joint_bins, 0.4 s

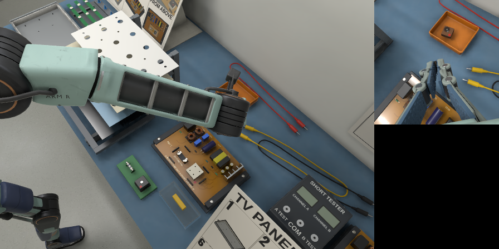R joints -1 66 -12 55 -125 -60 -108, 748 101 98, 22 55 -80, 96 -28 7, 5. Torso joints 431. Base. Camera 545 -308 754, 13 50 -85, 97 -26 0

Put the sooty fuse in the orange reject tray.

122 137 136 125 158 168 153 0 128 128 128 128
